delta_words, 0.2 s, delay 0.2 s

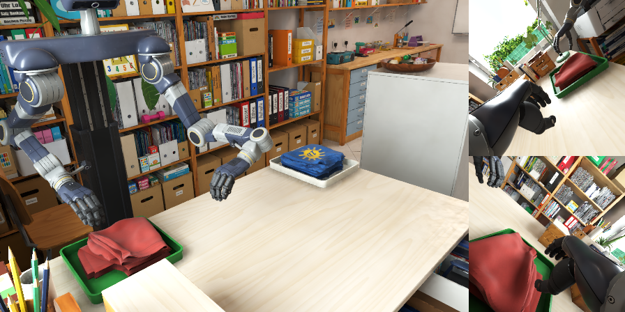R -454 579 935, 33 91 -26, 71 -42 -56, 59, tips 15 10 124, 21 84 125, 4 84 125, -13 85 121, -28 87 109. L -75 574 1050, -28 93 -25, 70 38 61, 27, tips 15 -26 124, 21 -67 125, 4 -68 125, -13 -68 122, -27 -70 109. Base. Camera 717, -2 38 92, 100 5 0

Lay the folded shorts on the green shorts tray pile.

R left 18 down 23 away 41 tipnear 7 cw 12 tipright 6 open 1t500500500i500500500m500500500r500500500l500500500 L right 0 tipaway 0 close 1t500501500m499500500r500500500l500500500 B500500500
